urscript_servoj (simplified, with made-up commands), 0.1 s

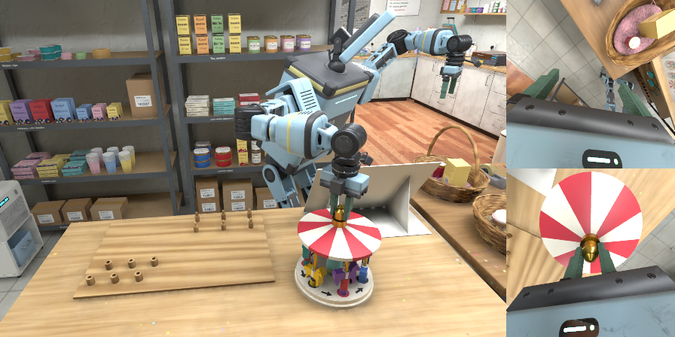R joints -38 104 64 87 -84 93 -82, 461 -545 237, -1 -1 -100, 100 5 -1, 27. L joints 8 124 25 102 123 -90 24, 421 417 380, 0 0 -100, 0 -100 0, 110. Torso joints 437. Base. Camera 808 -1224 727, -63 64 -44, 72 69 -2
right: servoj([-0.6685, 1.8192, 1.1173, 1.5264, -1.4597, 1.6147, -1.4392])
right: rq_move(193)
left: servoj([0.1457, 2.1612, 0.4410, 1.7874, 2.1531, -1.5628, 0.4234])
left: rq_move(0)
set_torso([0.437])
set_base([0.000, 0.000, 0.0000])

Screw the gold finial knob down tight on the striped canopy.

right: servoj([-0.6712, 1.8253, 1.1154, 1.5225, -1.4527, 1.6117, -0.9749])
right: rq_move(255)
left: servoj([0.1418, 2.1613, 0.4405, 1.7853, 2.1524, -1.5611, 0.4214])
set_base([0.000, 0.000, 0.0003])
